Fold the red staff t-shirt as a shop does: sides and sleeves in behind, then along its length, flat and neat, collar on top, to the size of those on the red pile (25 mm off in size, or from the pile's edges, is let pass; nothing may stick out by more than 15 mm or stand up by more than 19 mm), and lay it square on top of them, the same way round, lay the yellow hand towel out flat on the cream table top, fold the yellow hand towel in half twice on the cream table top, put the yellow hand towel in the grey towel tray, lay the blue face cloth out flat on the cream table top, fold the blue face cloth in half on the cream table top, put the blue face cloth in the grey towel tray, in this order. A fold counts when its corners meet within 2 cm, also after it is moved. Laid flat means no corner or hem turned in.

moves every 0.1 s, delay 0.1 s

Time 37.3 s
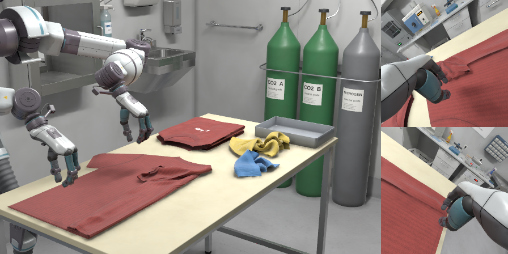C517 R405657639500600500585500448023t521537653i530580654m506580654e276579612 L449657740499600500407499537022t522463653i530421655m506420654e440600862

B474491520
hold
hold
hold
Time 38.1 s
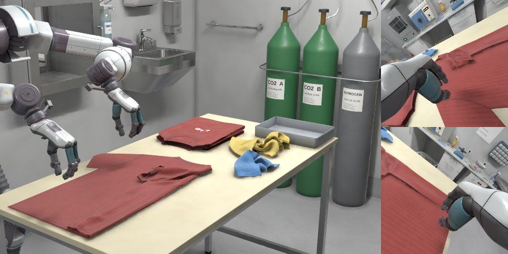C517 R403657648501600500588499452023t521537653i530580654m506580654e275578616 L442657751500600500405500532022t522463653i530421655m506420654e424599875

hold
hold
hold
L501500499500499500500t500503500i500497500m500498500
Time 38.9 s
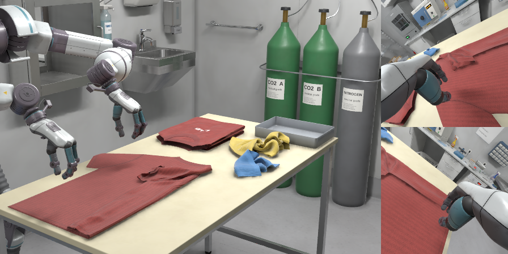C517 R403657648501600500588499452023t521537653i530580654m506580654e275578616 L444658749499600500403500526036t521470653i530414655m506414654e424601873

R500500500 L517506488500488499500t500501500
L518507487500487499500
L519508486501486500500
L520509486501485500500e508509470
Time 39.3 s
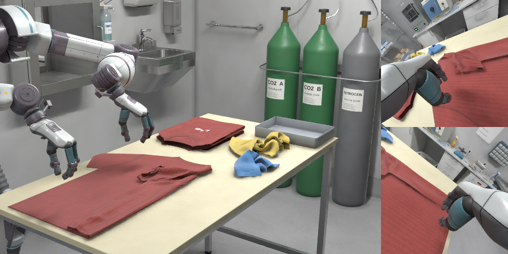C517 R403657648501600500588499452023t521537653i530580654m506580654e275578616 L452661744499600499400500508040t521473653i530412655m506412654e427605864

L520509485500485499500e507508470
L520508486500485499500
L519509487500486499500
L517509488500487499500
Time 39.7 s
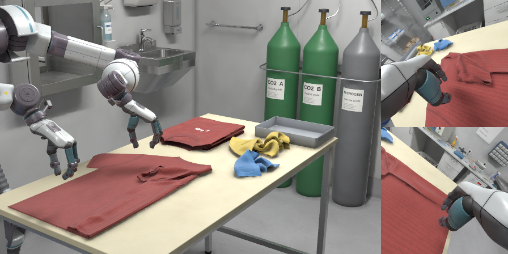C517 R403657648501600500588499452023t521537653i530580654m506580654e275578616 L461665738499600500401499485040t521473653i530412655m506412654e430610851

L514509490500488499500
L511509492501490499500
L508509494501492500500
L506509496500494500500
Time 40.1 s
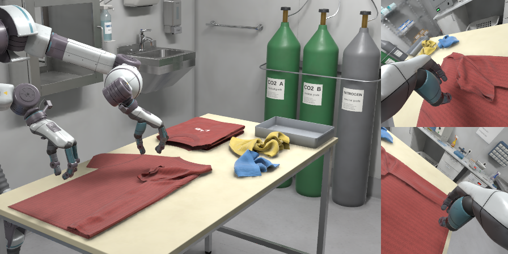C517 R403657648501600500588499452023t521537653i530580654m506580654e275578616 L467669734500600500405500469040t521473653i530412655m506412654e431614841

L504510497500495499500
L503511498500496499500e500503493
L502512498500496500500
L503512498500496500500
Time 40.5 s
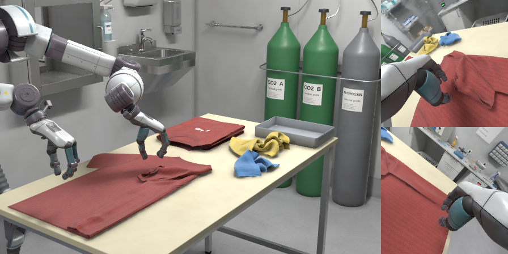C517 R403657648501600500588499452023t521537653i530580654m506580654e275578616 L469673733500600500408500462040t521473653i530412655m506412654e431616837

L502513498500496500500
L502511499500497500500
L502509499500498499500
L501506499500498499500
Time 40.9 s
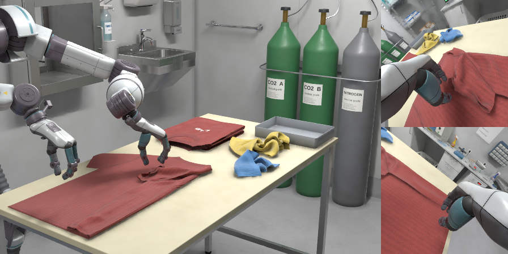C517 R403657648501600500588499452023t521537653i530580654m506580654e275578616 L470679732500600500410500457040t521473653i530412655m506412654e430619834

L500504499
L500502500
hold
hold
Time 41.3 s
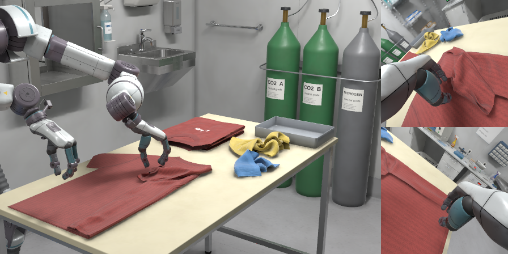C517 R403657648501600500588499452023t521537653i530580654m506580654e275578616 L470680732500600500410500456040t521473653i530412655m506412654e430620833

hold
L501501500
L503503500
L504504500
L504504500
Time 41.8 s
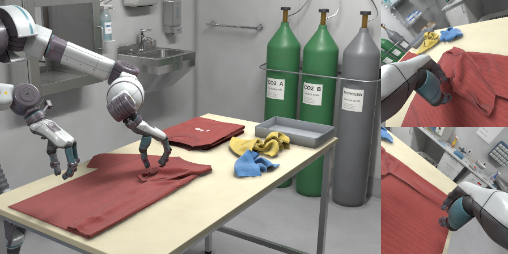C517 R403657648501600500588499452023t521537653i530580654m506580654e275578616 L470681732500600500410500456040t521473653i530412655m506412654e430620833

L504504500499500500500
L504504500
L504504500
L503503500
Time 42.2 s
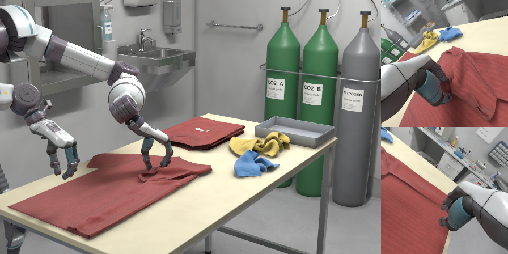C517 R403657648501600500588499452023t521537653i530580654m506580654e275578616 L472683732500600499410500456040t521473653i530412655m506412654e429621834

L501503500
L500503500
hold
L500502500
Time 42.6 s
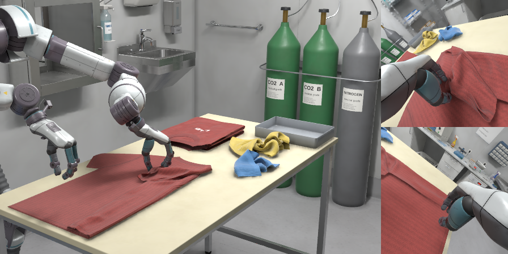C517 R403657648501600500588499452023t521537653i530580654m506580654e275578616 L473684732500600499410500456040t521473653i530412655m506412654e429621833

L500502500
L500503500
L500502500
L500502500
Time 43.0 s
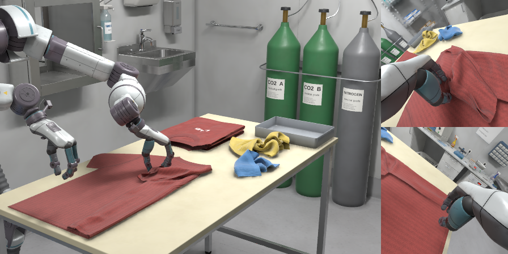C517 R403657648501600500588499452023t521537653i530580654m506580654e275578616 L473685732500600499410500456040t521473653i530412654m506412654e429622833

L500500500
hold
hold
Li500499500
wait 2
L500499500t500496499i500502500m500502500
L500497500t500494500i500504500m500504500
Li500504500m500504500
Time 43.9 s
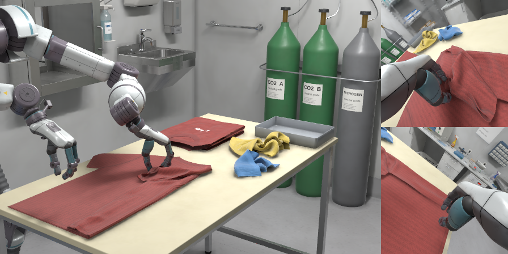C517 R403657648501600500588499452023t521537653i530580654m506580654e275578616 L473685732500600499410500456037t521471653i530413654m506413654e429622833

Lt500496500i500504500m500504500
Lt500496500i500504500m500504500
Lt500496500i500504500m500504500
Lt500496500i500505500m500504500
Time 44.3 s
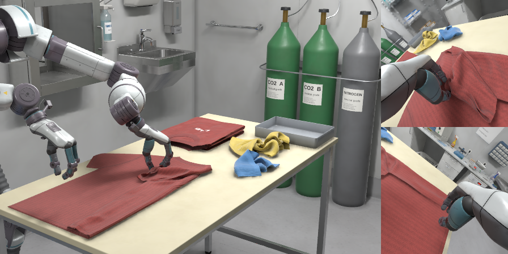C517 R403657648501600500588499452023t521537653i530580654m506580654e275578616 L473684732500600499410500456025t522464653i530419654m506419654e429622833

Lt500496500i500505500m500504500
Lt500496500i500505500m500504500
Lt500496500i500505500m500504500
Lt500496500i500505500m500504500
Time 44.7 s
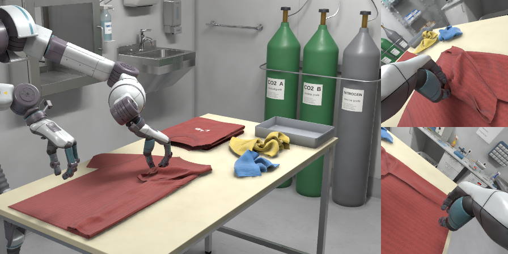C517 R403657648501600500588499452023t521537653i530580654m506580654e275578616 L473684732500600499410500456016t522460653i530424655m506423654e429622833

Lt500496500i500505500m500505500
Lt500495500i500505500m500505500
Lt499495500i500505500m500505500
Lt499495500i500506500m500505500
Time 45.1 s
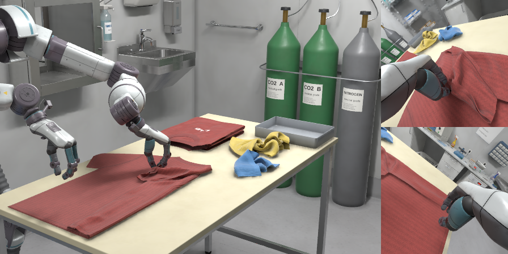C517 R403657648501600500588499452023t521537653i530580654m506580654e275578616 L473684732500600499410500456004t522455653i530430655m506429654e429622833

Lt500495500i500506500m500505500
Lt500495500i500506499m500505500
Lt500493500i500506499m500505500
Lt500496499i500504499m500502500
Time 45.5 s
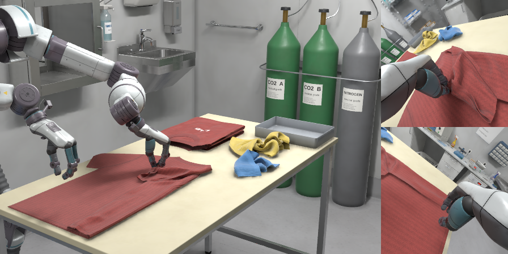C517 R403657648501600500588499452023t521537653i530580654m506580654e275578616 L473684732500600499410500456000t521452655i530433656m506436655e429622833

Lt501486495i499511496m500503498
Lt503475491i499519493m501506497
Lt504467487i498523490m501508496
hold
hold
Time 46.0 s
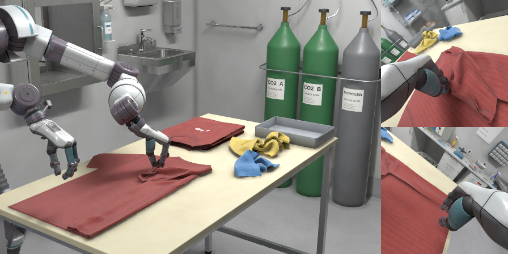C517 R403657648501600500588499452023t521537653i530580654m506580654e275578616 L473684732500600499410500456000t520448654i533436655m507440653e429622833

Li495520491
hold
Li497521491
Li501523490
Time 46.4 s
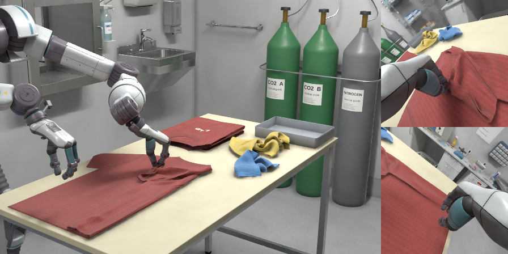C517 R403657648501600500588499452023t521537653i530580654m506580654e275578616 L473684732500600499410500456000t516448653i527434656m506438654e429622833

hold
hold
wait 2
Li500522491
hold
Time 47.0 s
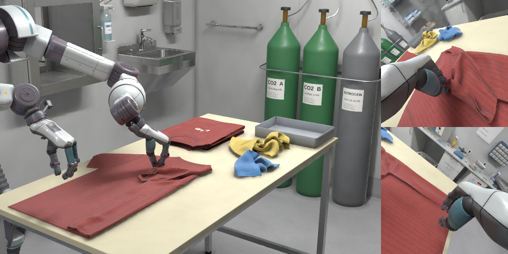C517 R403657648501600500588499452023t521537653i530580654m506580654e275578616 L473684732500600499410500456000t517448653i529435655m506438654e429622833

hold
L500498500
L500496501
L499493503
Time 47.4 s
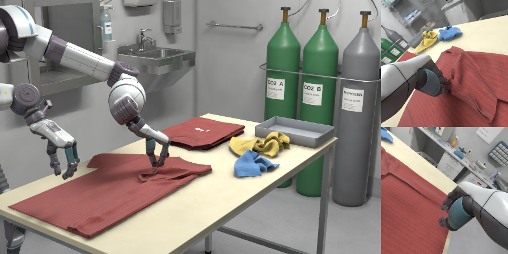C517 R403657648501600500588499452023t521537653i530580654m506580654e275578616 L473684732500600499410500456000t517449654i529437655m506439654e429622833

L499492505
L499491505501500501500
L498491505
L498492505
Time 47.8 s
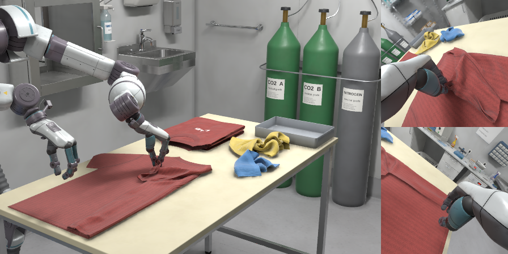C517 R403657648501600500588499452023t521537653i530580654m506580654e275578616 L472680734500600500410500456000t517449654i529437655m506439654e429620835

L498494505
L497496505
L497498506
L497499507
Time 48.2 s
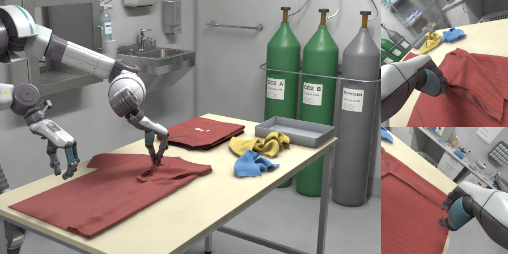C517 R403657648501600500588499452023t521537653i530580654m506580654e275578616 L471678736499600500410500456000t517449654i529437655m506439654e429619837

L497499508500501500500
L497499508500502500500
L497499507
L497499507500501500500
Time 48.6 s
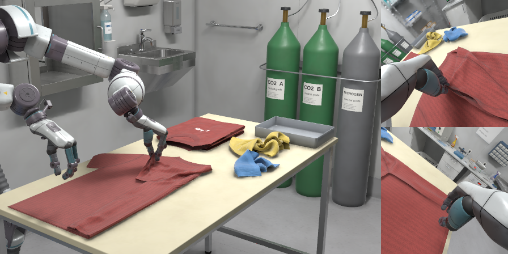C517 R403657648501600500588499452023t521537653i530580654m506580654e275578616 L470677739499600500410500457000t517449654i529437655m506439654e429619841

L497499506
L498499504500501500500
L499500502
hold
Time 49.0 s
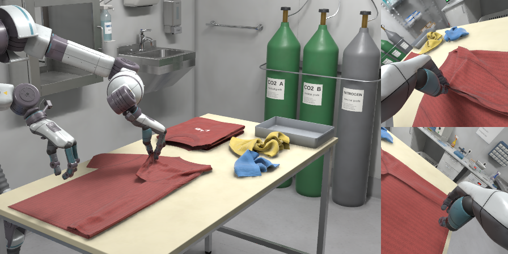C517 R403657648501600500588499452023t521537653i530580654m506580654e275578616 L469677741500600500409500458000t517449654i529437655m506439654e429618844

hold
hold
hold
L500503501500502500500
L499506501500503500500e500497504
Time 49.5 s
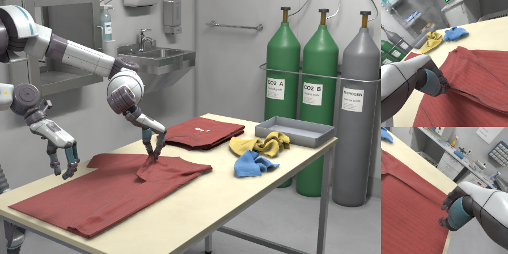C517 R403657648501600500588499452023t521537653i530580654m506580654e275578616 L469677742500600500409500459000t517449654i529437655m506439654e428618844

L499509501500504500500
L499510501499504500500
L499510501499504500500
L500507500500504499500
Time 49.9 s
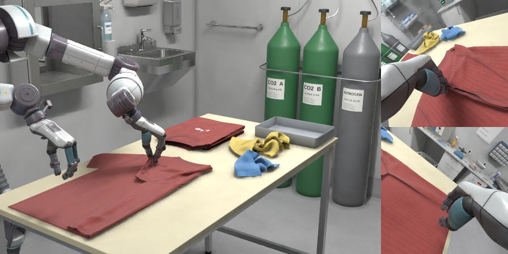C517 R403657648501600500588499452023t521537653i530580654m506580654e275578616 L468681742499600500407499464000t517449654i529437655m506439654e428618846

L500504500
hold
hold
hold
R498501500t500498500i500501500m500501500
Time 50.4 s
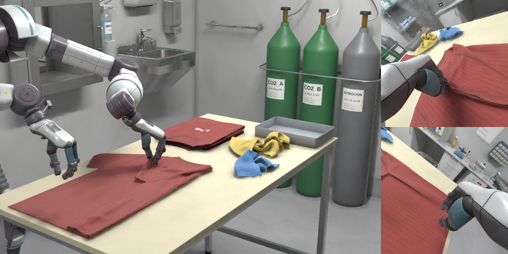C517 R403657648501600500588499452023t521537653i530580654m506580654e275578616 L468682742500600500406500467000t517449654i529437655m506439654e428619847

R496501501t500495500i500505500m500505500 L499500500500501500500t506478491i500513495m500501498
R494501501500501500500t500492500i500508500m500508500 L499500501500502500500t504502499i501494500m499488501
R493502501t500493500i500507500 L499500501499503500500t504519499i500479500m499473503
R492502501 L498500501499503501500t505520500i499476499m500479502
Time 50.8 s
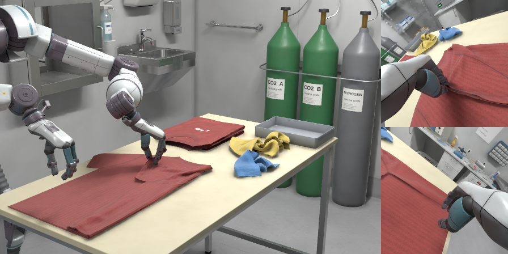C517 R401658648501600500587499451035t521531653i530586654m506586654e274579616 L468682742500600500405500469000t518450653i530433655m506432654e428618848

R492502501 L498500501500503501500t502521500i499480499m500486499
R491502501500501500500 L498500502500504500500t500510500i500492500m500495499
R491504502 L498500502500504500500
R490503502500501500500 L496500502500505500500m500499500
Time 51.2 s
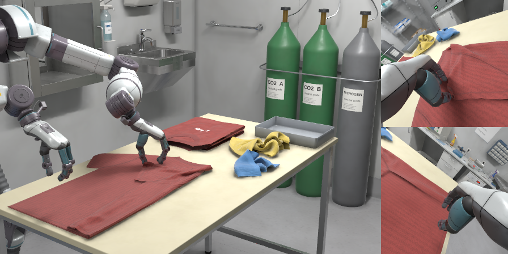C517 R397659649501600500587499450039t521528653i530588654m506588654e271579615 L467683743500600500403500474040t521472653i530411655m506412655e427618850

R489503502 L494500502500506500500
R489503502500501500500 L492499504500507500500
R489503502 L491498505500509500500
R488503502500501501500 L489498505499510500500
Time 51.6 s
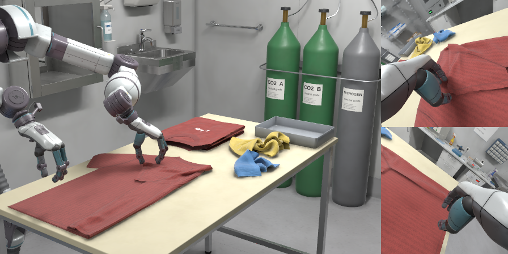C517 R393660650501600500586499449040t521528653i530588654m506588654e267580615 L464682744500600500401500483041t521473653i530411655m506412654e427617854

R488504502500502501500e492498499 L488498506499509500500e498492516
R488504502 L487498507500509500500e498491516
R488503502500501500500 L486496506500510500500
R487503502 L485494506500510500500
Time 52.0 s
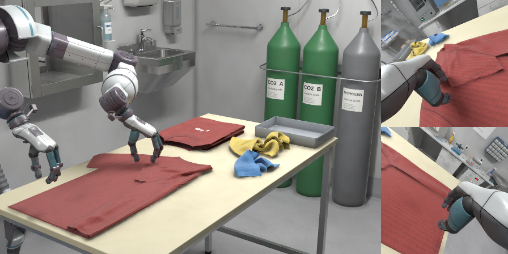C517 R388662650500600500585500448040t521528653i530588654m506588654e263580615 L459681747500600500400500498041t521473653i530411655m506412654e426614861

R487504502500501500500 L484491507500509501500
R487504502500502500500 L482487508500509501500
R488504502 L481483508500509500500
R488503503 L480481508500509500500
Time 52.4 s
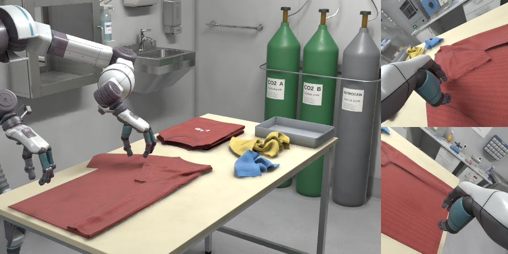C517 R382663651501600500584499446040t521528653i530588654m506588654e259581615 L451676750500600500401500512041t521473653i530411655m506412654e424610868

R487503502500501501500 L479480508500509501500
R488503502 L479480508500509501500e497483518
R489503502500501500500 L479482509500509501500
R489504501500502500500 L480487509500509501500
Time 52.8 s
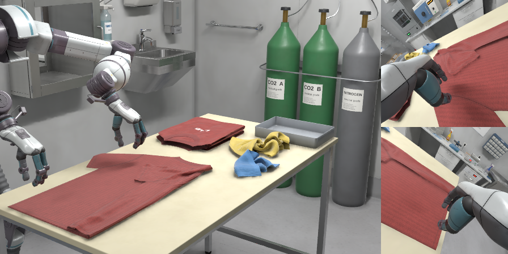C517 R377664652500600500583500445040t521528653i530588654m506588654e254582615 L442668753500600500403501526041t521473653i530411655m506412654e422604875

R489504502 L480492509500509501500
R490503502e493498500 L481496509500510500500
R490502502500501500500 L481499509500510500500
R491502501 L481501510500510501500
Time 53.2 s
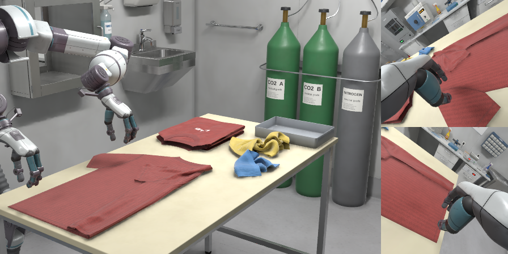C517 R372666653500600500582500443040t521528653i530588654m506588654e251583615 L434665757500600500408500540041t521473653i530411655m506412654e419600882

R492502501 L481500510500511501500
R492503501 L481500509499511500500
R493502501501501501500 L484500508499509500500
R494502501 L488500506500507501500
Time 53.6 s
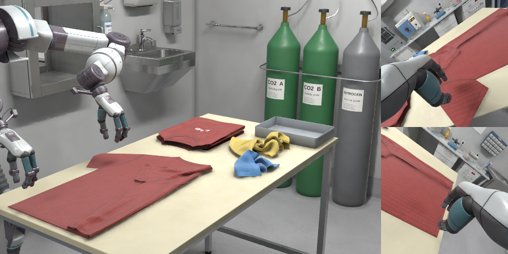C517 R368667654500600500582500443040t521528653i530588654m506588654e247583615 L425665761501600499416501554041t521473653i530411655m506412654e415596890

R496502501500501500500 L493500504500504501500
L496500502500502501500
R499500500
L501500500500500500500
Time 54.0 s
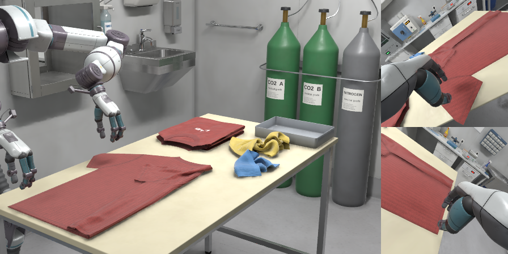C517 R367667654500600500581500442040t521528653i530588654m506588654e246583616 L422665763500600499419500558041t521473653i530411655m506412654e413594893

hold
Lt500498500i500503500m500502500
R500501500 L500501501500503500500t500499500i500502500m501500500
L499501501500506500500t500493499i500505499m500502499
R500501500 L499501502500507500500t500499500i500502500m500501500
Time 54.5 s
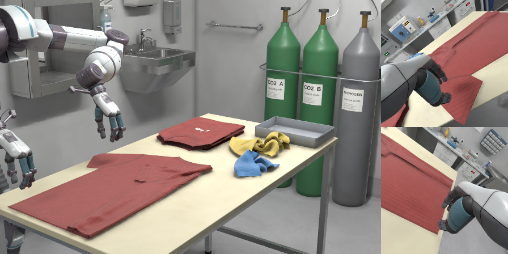C517 R367668654500600500581500442040t521528653i530588654m506588654e246583616 L422665763500600500421500561038t521472653i530414655m506413654e413594894

R500501500 L498502502500508500500t500499500i500502500
R500502500 L498503502500510500500t501492499i500506499m500503500
R500503500 L498503503500511500500t500501500i500499500m500501500
R500503500 L498503503499512500500t500499500i500501500m500501500
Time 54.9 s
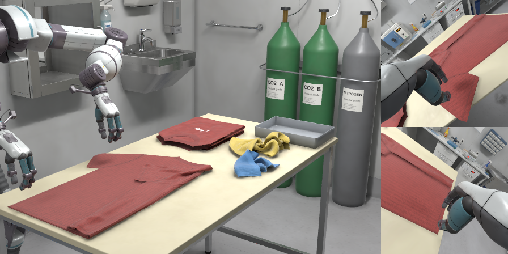C517 R367668654500600500581500442040t521528653i530588654m506588654e246584616 L422666764500600500431500572028t522465652i530419654m506415654e410591897

R500502500 L498503503499513500500t499503501i500497500
R500502500 L499503503500514500500i500498500
R500503500 L498504503500514501500
R500503500 L498504504500515501500
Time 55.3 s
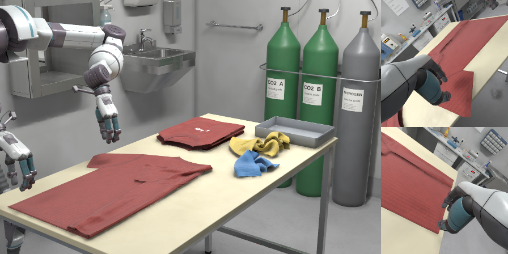C517 R367669654500600500581500442040t521528653i530588654m506588654e246584616 L421667765500600500445500584032t521468653i530416654m506415654e409589900

R500503500 L498504504500515500500
R499503501 L497504504500516500500
R499504501 L497504504500516501500
R500504500 L498504504500516501500
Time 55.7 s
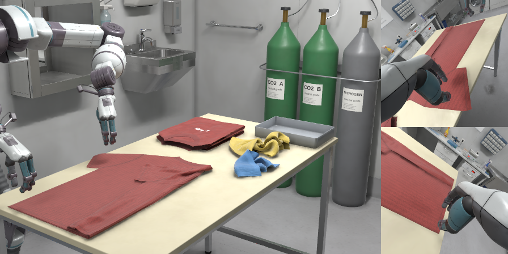C517 R367671654500600500581500442040t521528653i530588654m506588654e246585616 L419669767500600500467500594033t521468653i530415654m506415654e407587902

R500503499 L498504504500516500500
R500503500 L497504503500517500500e501496500
R500503500 L498505504500517501500e502497498
R500503500 L498504503499517501500e502498498
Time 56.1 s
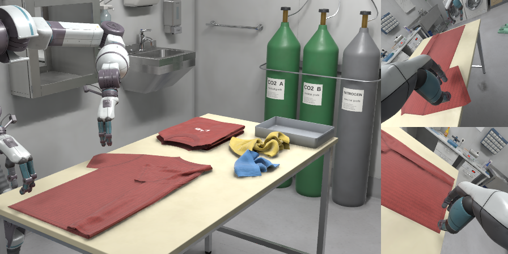C517 R366672654500600500581500442040t521528653i530588654m506588654e247585616 L419671768500600500491500600033t521468653i530415654m506415654e406585903

R500503500 L498504504500516500500
R500503500 L498504504500516500500
R500504500 L497504504500516500500
R500503500 L497504503500515500500
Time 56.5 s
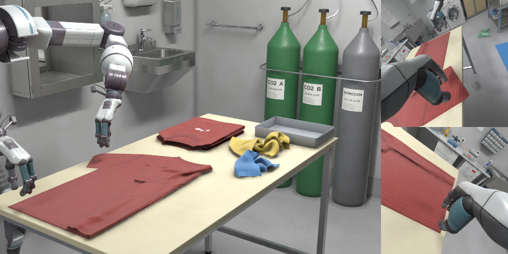C517 R366673654500600500581500442040t521528653i530588654m506588654e247586616 L418673770500600500516500599033t521468653i530415654m506415654e407585902

R500503501 L498504503500515500500
R500503501 L498504503501514501500
R500503500 L498504503501513500500
R500502500 L498503503500512500500
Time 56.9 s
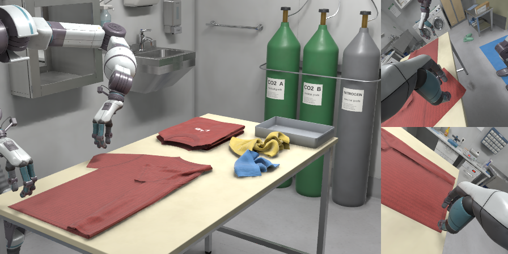C517 R366675654500600500581500442040t521528653i530588654m506588654e247587616 L416674771500600500537500593033t521468653i530415654m506415654e409587900

R499502500 L498503503500511500500
R499502500 L499502502500510500500
R500502500 L499502502500510500500
L499502502501508500500
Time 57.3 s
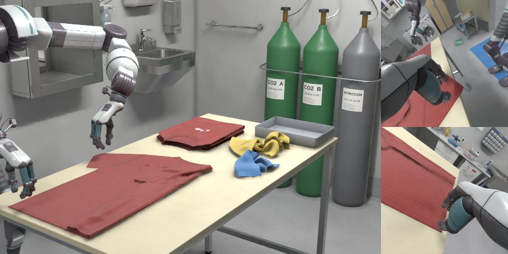C517 R366676654500600500581500442040t521528653i530588654m506588654e247587616 L416675772500600499552500586033t521468653i530415654m506415654e410588898

R500501500 L499502501501506500500
L500501500500504500500
hold
hold
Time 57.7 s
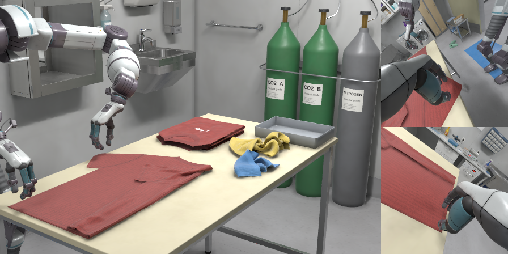C517 R366676654500600500581500442040t521528653i530588654m506588654e247587616 L416676773500600500558500581033t521468653i530415654m506415654e411590897

hold
R499500500 L498500501 B501501500
R496500500 L496500501 B503502500
R494501501 L494500500 B505503500
R493501501 L493500500 B506504500
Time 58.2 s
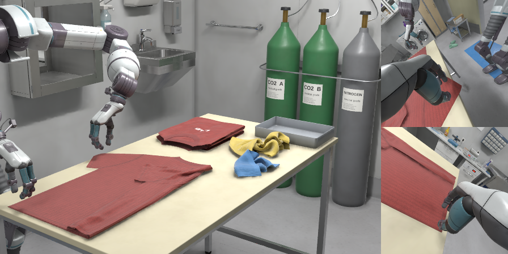C517 R366676654500600500581500442040t521528653i530588654m506588654e247587616 L415676773501600500558500581033t521468653i530415654m506415654e412589897

R491500500e492496500 L491501500 B508505500
R488500500 L489500501 B510506500
R487500500 L487500501 B511507500
R487500500 L486500501 B511508500
